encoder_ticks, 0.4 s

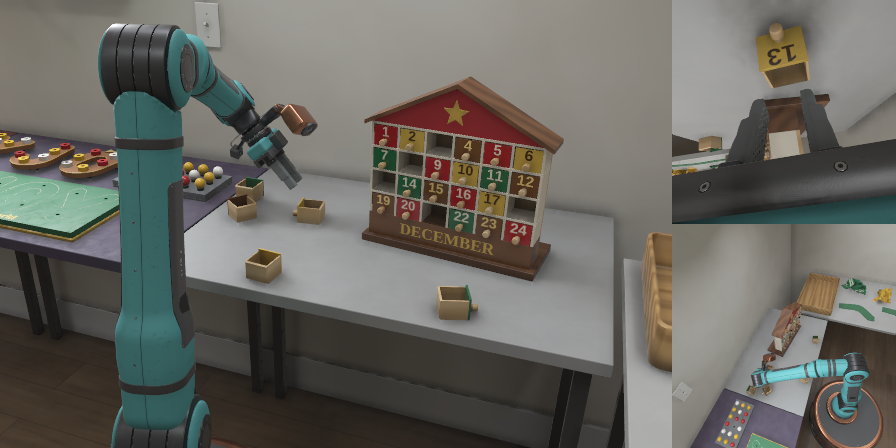R joints -27 7 108 -40 77 113, 673 159 98, 19 -60 -77, 95 31 0, 31. Base. Camera -515 -685 671, 77 47 -43, 52 -85 1
1737,2132,3273,1591,2919,3337,31,0,0,2048

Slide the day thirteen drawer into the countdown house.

1709,2148,3285,1579,2920,3380,30,0,0,2048
